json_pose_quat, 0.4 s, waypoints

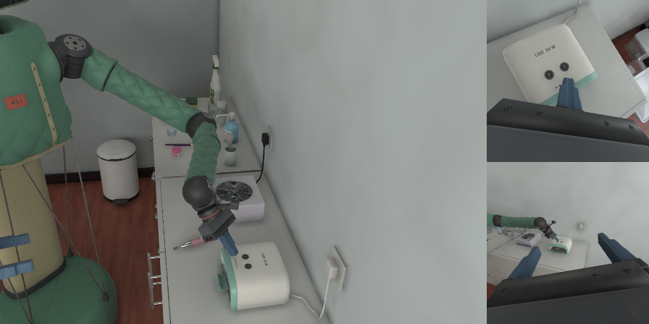R 779 -431 1210, 48 87 -7, 86 -46 24, 110. L 946 59 936, 58 4 -81, 7 -100 0, 0. Camera 1464 -739 1821, -45 72 -52, 83 55 4
{"right": {"position": [0.779, -0.431, 1.210], "rotation": [0.273, -0.582, -0.444, -0.624], "gripper": 0.110}, "left": {"position": [0.946, 0.059, 0.936], "rotation": [0.012, -0.951, -0.033, -0.306], "gripper": 0.000}}

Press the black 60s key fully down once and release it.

{"right": {"position": [0.779, -0.432, 1.210], "rotation": [0.273, -0.582, -0.444, -0.625]}, "left": {"position": [0.956, 0.068, 0.936], "rotation": [0.010, -0.952, -0.028, -0.305], "gripper": 0.001}}
